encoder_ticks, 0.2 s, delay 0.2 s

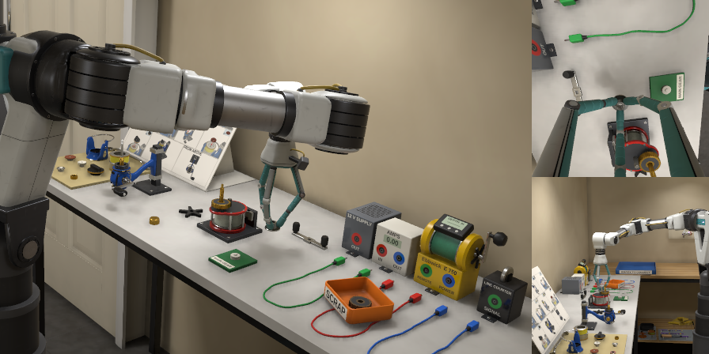R joints 83 45 -94 103 81 -82 -70, 590 -211 68, 0 0 -100, -61 79 0, 14, tips 0 -13 199, 11 7 199, -13 7 199. Torso joints 374. Base. Camera -752 -937 715, 82 46 -33, 52 -85 9
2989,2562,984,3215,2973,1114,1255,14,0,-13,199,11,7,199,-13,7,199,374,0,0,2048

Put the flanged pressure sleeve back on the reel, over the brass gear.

3062,2558,1008,3243,3040,1049,1279,0,0,-6,197,1,2,195,-3,2,196,375,0,0,2048
